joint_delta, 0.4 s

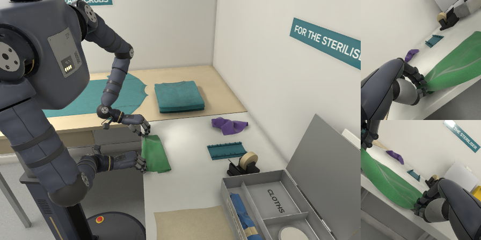R joints 21 11 -117 80 -60 -80 117, 276 67 869, 55 22 -81, 75 30 59, 0, tips 14 39 125, 21 50 125, 4 49 126, -12 47 122, -27 48 109. L joints 22 53 -118 106 -56 -87 135, 250 266 891, 42 4 -91, -90 -8 -42, 1, tips 16 -41 123, 21 -56 124, 4 -57 125, -13 -52 122, -28 -54 109. Torso joints 937. Base. Camera 496 -663 1611, -6 83 -56, 100 6 -1

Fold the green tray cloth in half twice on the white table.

R512512510542517502468500t501513496i499493497m500495498r500501499l500500500 L507511502517501503491499t500498499i500502499m500500500r500500500l500500500 B500500500
